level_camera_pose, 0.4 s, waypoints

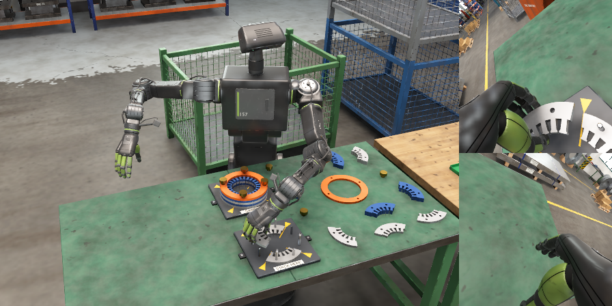R -404 1049 1577, 1 100 0, -25 0 -97, 96, tips 15 -12 123, 21 106 124, 4 106 125, -13 107 122, -28 104 102. L 83 1121 1256, -2 100 6, 96 0 29, 42, tips 15 -18 124, 21 -75 126, 4 -75 125, -13 -72 122, -28 -71 109. Base. Camera 1217, -1 53 85, 100 1 0
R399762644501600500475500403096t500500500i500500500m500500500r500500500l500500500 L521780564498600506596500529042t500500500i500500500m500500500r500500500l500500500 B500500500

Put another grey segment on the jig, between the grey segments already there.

L521782564495600508595502531027t500477494i500513498m500506499r500504499 B499500500
